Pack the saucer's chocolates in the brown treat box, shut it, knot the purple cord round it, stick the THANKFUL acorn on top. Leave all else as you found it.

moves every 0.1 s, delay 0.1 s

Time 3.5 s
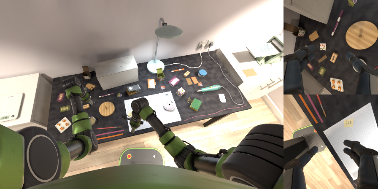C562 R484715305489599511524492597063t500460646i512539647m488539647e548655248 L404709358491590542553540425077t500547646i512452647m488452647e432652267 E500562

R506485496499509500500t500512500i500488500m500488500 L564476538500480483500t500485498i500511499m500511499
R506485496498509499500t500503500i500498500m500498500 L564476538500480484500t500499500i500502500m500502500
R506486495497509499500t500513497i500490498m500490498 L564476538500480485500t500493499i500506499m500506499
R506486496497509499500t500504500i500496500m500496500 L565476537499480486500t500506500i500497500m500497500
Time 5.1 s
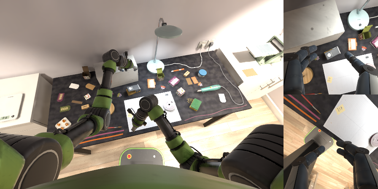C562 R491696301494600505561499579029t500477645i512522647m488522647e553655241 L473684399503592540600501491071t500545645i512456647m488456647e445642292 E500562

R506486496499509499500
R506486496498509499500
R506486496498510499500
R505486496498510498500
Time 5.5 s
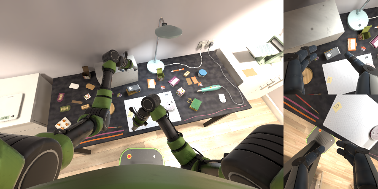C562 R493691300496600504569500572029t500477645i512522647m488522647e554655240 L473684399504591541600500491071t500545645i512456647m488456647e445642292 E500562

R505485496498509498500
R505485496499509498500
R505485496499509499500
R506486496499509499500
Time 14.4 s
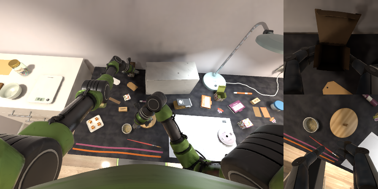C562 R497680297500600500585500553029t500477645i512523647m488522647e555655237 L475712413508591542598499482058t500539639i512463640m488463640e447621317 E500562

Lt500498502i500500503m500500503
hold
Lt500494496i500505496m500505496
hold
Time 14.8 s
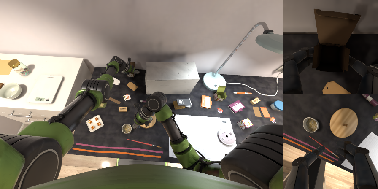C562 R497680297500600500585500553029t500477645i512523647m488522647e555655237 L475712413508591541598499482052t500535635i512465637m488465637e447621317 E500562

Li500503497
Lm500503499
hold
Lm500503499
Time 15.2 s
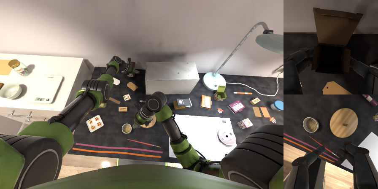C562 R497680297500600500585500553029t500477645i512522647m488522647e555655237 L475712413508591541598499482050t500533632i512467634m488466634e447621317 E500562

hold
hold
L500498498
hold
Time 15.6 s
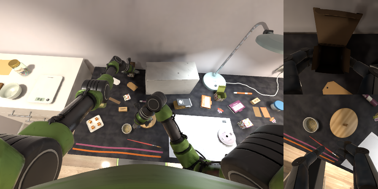C562 R497680297500600500585500553029t500477645i512522647m488522647e555655237 L475712413508591541598499482050t500533632i512467634m488466634e447621317 E500562

hold
L500498498
hold
hold
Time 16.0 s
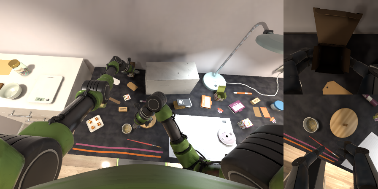C562 R497680297500600500585500553029t500477645i512522647m488522647e555655237 L475712413508591541598499482050t500533632i512467634m488466634e447622316 E500562

hold
L501483498
L501466498
L500455494
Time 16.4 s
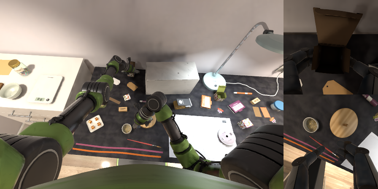C562 R497681297500600500585500553029t500477645i512522647m488522647e555655237 L475710413509591541598499482050t500533632i512467634m488466634e447623315 E500562

L500453488
L499462474
L499472460500500501500
L499485444
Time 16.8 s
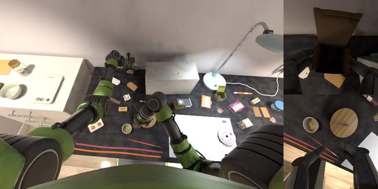C562 R497680297500600500585500553029t500477645i512522647m488522647e555655237 L475696408508591542598499482050t500533632i512467634m488466634e446634304 E500562

L499493432
L500498425500501500500
L500500422
L500502422
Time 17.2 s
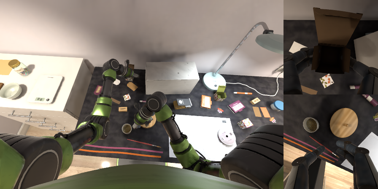C562 R497680297500600500585500553029t500477645i512522647m488522647e555655238 L475693387508590542598500481050t500533632i512467634m488466634e444647284 E500562

L499502421499501500500
L499502422
L499502423500501500500
L500501442500501500500
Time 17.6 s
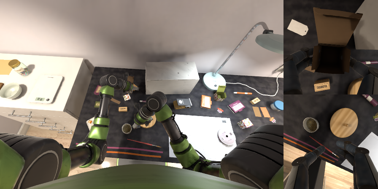C562 R497681297500600500585500553029t500477645i512522647m488522647e555655238 L474694361508591542598500480050t500533632i512467634m488466634e442654260 E500562

L500501466
L500500487
hold
hold
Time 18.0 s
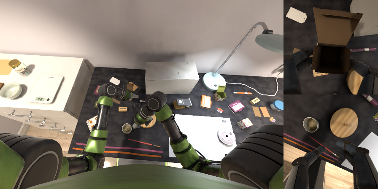C562 R497681297500600500585500553029t500477645i512522647m488522647e555655238 L474694350509590542598500480050t500533632i512467634m488466634e441655246 E500562

hold
hold
hold
hold
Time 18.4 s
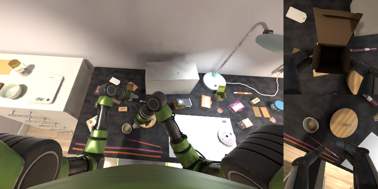C562 R497681297500600500585500553029t500477645i512522647m488522647e555655238 L474694350509591541598500480050t500533632i512467634m488466634e441655246 E500562

L500500500
hold
hold
hold
hold
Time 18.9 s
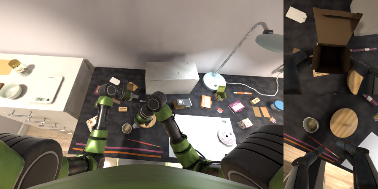C562 R497681297500600500585500553029t500477645i512523647m488522647e555655238 L474694350509591541598500480050t500533632i512467634m488466634e441655246 E500562

B494504504
B482511513
B468519523
B458524531
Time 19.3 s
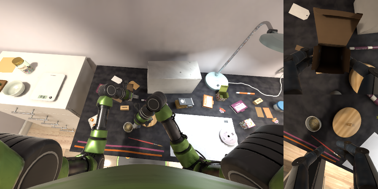C562 R496681296500600499585501553029t500477645i512523647m488523647e554655236 L473695348508591541598500480050t500533632i512467634m488466634e440655245 E500562

B454526533
L499499498 B458524530
B469519523
B483510513
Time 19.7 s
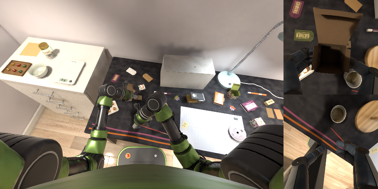C562 R498680298501600501585499553029t500477645i512523647m488523647e558655241 L475694351509590542598500480050t500533632i512467634m488466634e444655250 E500562

hold
L503502504499500501500
hold
L499499498
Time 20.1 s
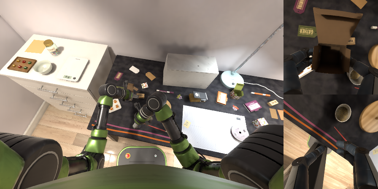C562 R497681297500600500585500553029t500477645i512523647m488523647e554655237 L474694350508591541598500480050t500533632i512467634m488466634e440655245 E500562

hold
hold
hold
hold
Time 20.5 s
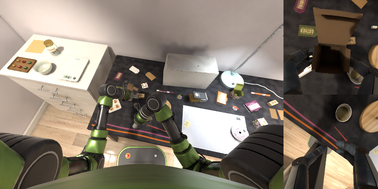C562 R497680297500600500585500553029t500477645i512523647m488523647e555655239 L474694350508591541598500480050t500533632i512467634m488466634e441655246 E500562

hold
hold
hold
R501499500500502500500 L500501499
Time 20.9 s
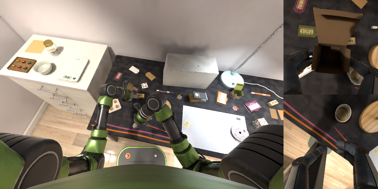C562 R497681297500600500585500553029t500477645i512523647m488523647e555655238 L474694350508591541598500480050t500533632i512467634m488466634e441655246 E500562

R509500508500511500500 L500512499
R518500517500521500500 L500524499
R525500523500529500500 L499533499
R527499525501532500500 L499535499
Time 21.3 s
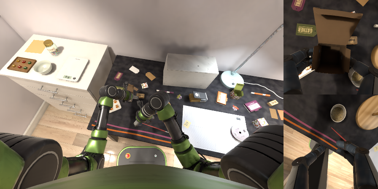C562 R501681301500600500591500540029t500477645i512523647m488523647e555655237 L474699350508591541598500480050t500533632i512467634m488466634e441655246 E500562

R528499525501533500500 L499531499
R527499525501533500500 L499526498500501500500
R528500526501533500500 L500519499
R526500525500532499500 L500514499
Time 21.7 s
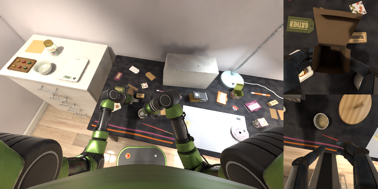C562 R510680309499600500600501504029t500477645i512523647m488523647e555655234 L474709350509591541598500479050t500533632i512467634m488466634e441655245 E500562

R519500517500523499500 L500508500
R510500509 L500504499
R503499502501504500500 L500501499
hold
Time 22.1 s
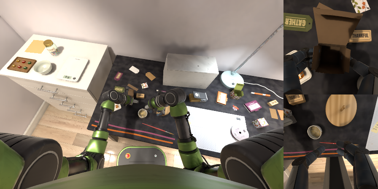C562 R515681315500600499598500479029t500477645i512523647m488523647e554655233 L474712350509591541598500479050t500533632i512467634m488466634e441655245 E500562

hold
hold
R500500499 Lt500498499i500502499m500501500
Lt500499500i500501500m500501500
Lt500501502i500498502m500498502
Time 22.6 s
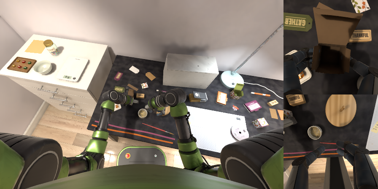C562 R516680315500600500598500479029t500477645i512523647m488523647e554655233 L474712350509591541598500479050t500534632i512467634m488466634e441655245 E500562

Lt500503505i500497505m500497505
Lt500504506i500496506m500497505
Lt500505508i500496507m500496507
Lt500505505i500497505m500496505
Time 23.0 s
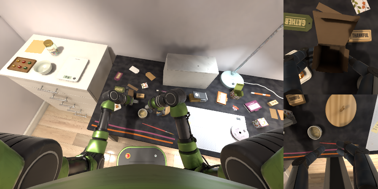C562 R516681315500600500598500479029t500477645i512523647m488523647e554655233 L474712350509591541598500479057t500537637i512463638m488463638e441655245 E500562

Li500498502
hold
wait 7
L498488493504500499500
L495468484509501497500
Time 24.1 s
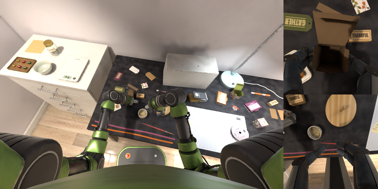C562 R516681315500600500598500479029t500477645i512523647m488523647e554655233 L474712350509591541598500479065t500541642i512460642m488459643e441655245 E500562

L486453477514506499500
L472450476517515505500
L455457480517525515500
L439467486517534526500
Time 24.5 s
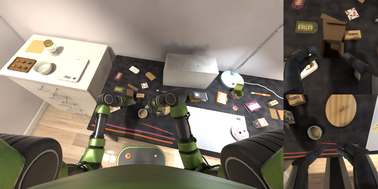C562 R515681315500600500598500479029t500477645i512523647m488523647e554655233 L470700344512585552596503473065t500542642i512459642m488459643e440655234 E500562

R489500507 L429474491515539535500
R469501518 L425478493514540541500
R450501529 L425479493510539544500
R439501535 L426480493506538547500
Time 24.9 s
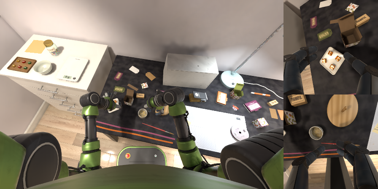C562 R512681317500600500598500479029t500477645i512523647m488523647e553655236 L449690342509577563571540442065t500542642i512459642m488459643e442654232 E500562

R436502536 L430483492501537548500
R435502535 L437488491495537548500
R434504533501502500500 L444494490490538546500
R434507530501503500500 L451498489484539544500
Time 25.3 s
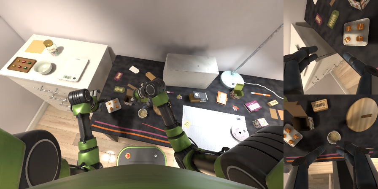C562 R492682329500600499598499479029t500476645i512523647m488523647e546655253 L425685339498575566512566426065t500542642i512459642m488459643e443655234 E500562

R434510526501505501500 L454500489479541539500
R433514522501507501500 L457501490473542533500
R433518519501509501500 L458501490467543525500
R432521515501510501500 L460501491463543517500
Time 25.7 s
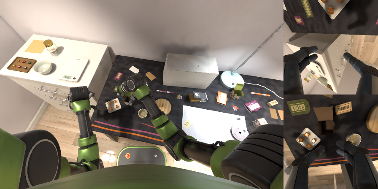C562 R470685339501600500597499474029t500476645i512523647m488523647e535651266 L410685336490584554450542424065t500542642i512459642m488459643e442655239 E500562

R432524513501511501500 L460501492461544509500
R432525511501512501500 L461501493461545502500
R441529508501511501500 L467500493468538498500
R457536505501508501500 L479499495479524497500
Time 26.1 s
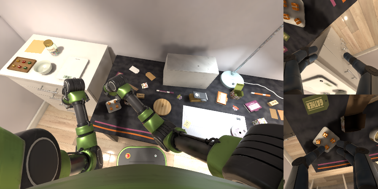C562 R448693344501600499593499463029t500476645i512523647m488523647e522645275 L397686333496598518413506451065t500542642i512459642m488459643e438655252 E500562

R475533502501505501500
R490522500
L502498499500501501500
L502499499
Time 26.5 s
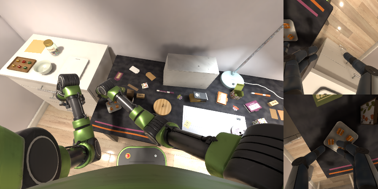C562 R436703345501600500590499456029t500476645i512523647m488523647e515641278 L392686331501600500405501469065t500542642i512459642m488459643e436654258 E500562

R501501500
hold
hold
hold
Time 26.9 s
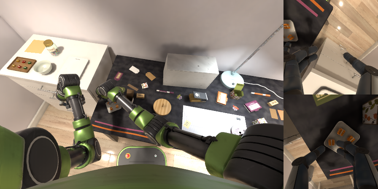C562 R436704346500600500590500456029t500476645i512523647m488523647e514640278 L392686331500600500405500470065t500542642i512459642m488459643e436654258 E500562

hold
R502499499
R502498499 L502499500
hold
hold
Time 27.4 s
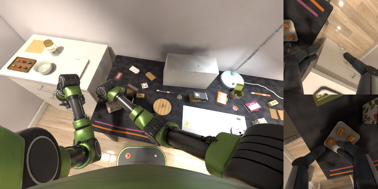C562 R436704346500600500590500456029t500476645i512523647m488523647e515641278 L392686331500600501405500470065t500542642i512459642m488459643e436654258 E500562

hold
hold
R502510499500501500500
R502520498500503500500
R502527498
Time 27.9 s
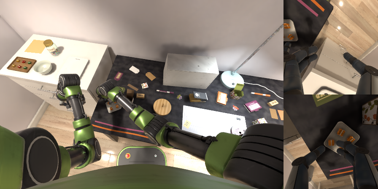C562 R436704346500600500590500456029t500476645i512523647m488523647e515641278 L392686331500600501405500470065t500542642i512459642m488459643e436654258 E500562

R501525498
R501517498
hold
hold
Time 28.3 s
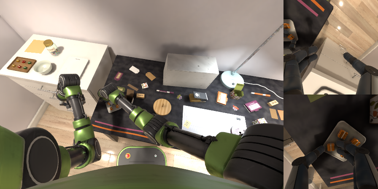C562 R437713345501600500588499453028t500477645i512523647m488523647e514640279 L392686331500600501405500470065t500542642i512459642m488459643e436654258 E500562

Rt500503501i500496500m500496500 L501499499
R502503499500500500500i500495500m500495500
Rt500504501
Rt500505500i500495500m500495500
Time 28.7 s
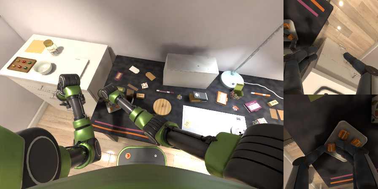C562 R436713346500600500588501453024t500478645i512520647m488520647e514640279 L392686332500600501405500470065t500542642i512459642m488459643e436654258 E500562

Rt500505500i500495500m500495500
Rt500502500i500499500m500499500
Rt500505498i500497499m500497499
Rt500507497i500496498m500496498
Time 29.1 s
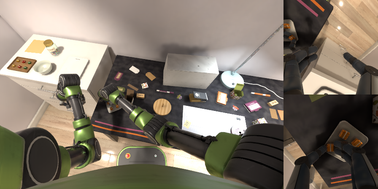C562 R436712346499600501588501453017t500481646i512516647m488516647e514640279 L392686332500600501405501470065t500542642i512459642m488459643e436654258 E500562

R503500498t500506498
R503484498i500496499m500495499
R504466498t500505499
R509454500500498500500t500504499m500496499
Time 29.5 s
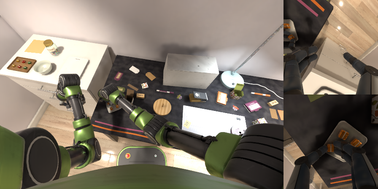C562 R437712345500600500588500453015t500483644i512515646m488515646e514640278 L392686332500600501405501470065t500542642i512459642m488459643e436654258 E500562

R519455501500496500500t500503499i500497499m500497499
R535465505500492500500t500504499m500496498
R551476507500488500500i500496499
R563484510500485500500t500505499
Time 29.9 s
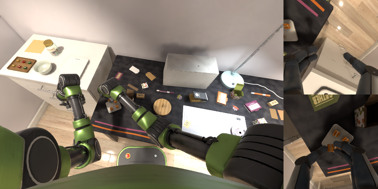C562 R442698346500600501590501457015t500483645i512515646m488515646e519643277 L392686331500600501405501470065t500542642i512459642m488459643e436654258 E500562

R569490511500484500500
R570496513500485499500
R566501514499488499500m500495499
R547503510
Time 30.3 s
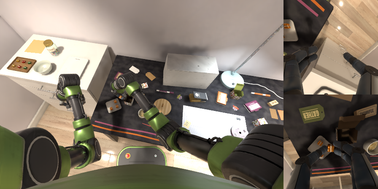C562 R463694350499600501596501473014t500484645i512515646m488515646e530648274 L392686331500600501405501470065t500542642i512459642m488459643e436654258 E500562

R526502505
hold
Rt500503499i500498499m500497499
hold
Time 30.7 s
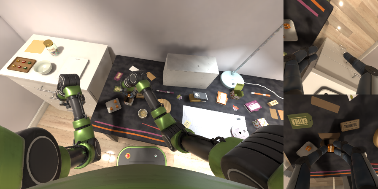C562 R475695352500600500598500479014t500484645i512515646m488515646e534649273 L392686331500600501405500470065t500542642i512459642m488459643e436654258 E500562

hold
R499503498501503500500i500497499
R497508496501506500500
R497514495500506500500
